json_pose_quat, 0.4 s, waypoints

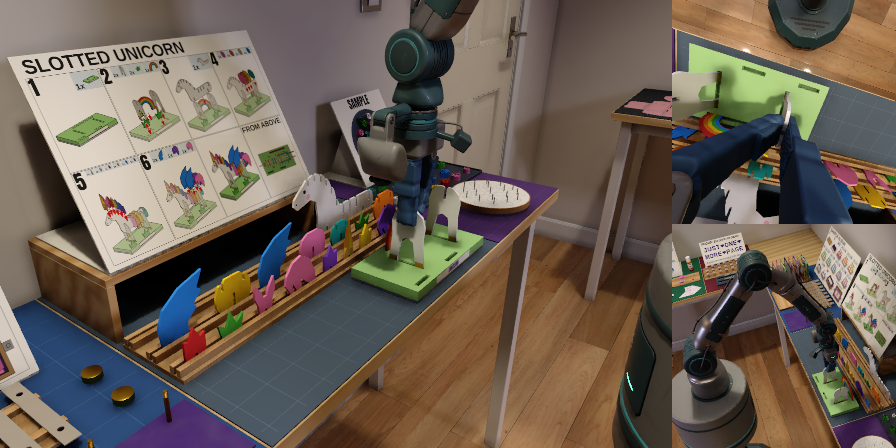R 509 -125 109, 0 1 -100, 18 98 1, 3. Base. Camera 245 666 471, 40 -82 -41, -90 -45 0
{"arm": {"position": [0.509, -0.125, 0.109], "rotation": [0.001, 0.091, 0.996, 0.007], "gripper": 0.003}, "base": [0.000, 0.000, 0.000]}

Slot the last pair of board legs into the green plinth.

{"arm": {"rotation": [0.001, 0.091, 0.996, 0.008], "gripper": 0.019}, "base": [0.000, 0.000, -0.001]}
